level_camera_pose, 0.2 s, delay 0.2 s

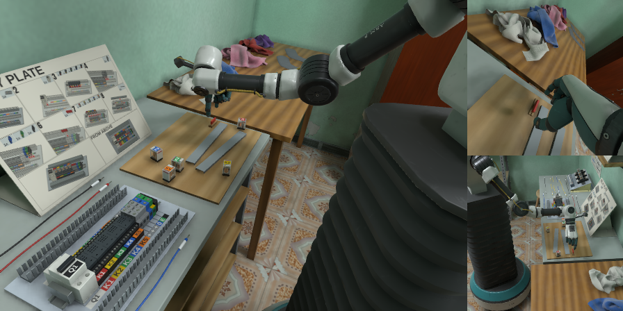R -21 467 939, 0 100 0, 33 0 94, 38, tips 15 10 124, 15 83 125, 6 43 75, -10 40 66, -21 39 60. Base. Camera 1322, 6 57 82, 99 -11 0
R495617485500600500533500594038t500500500i500500500m500500500r500500500l500500500 B500500500

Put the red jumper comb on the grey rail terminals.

R496626486500600500533500594029t500506500i500493500m500500499
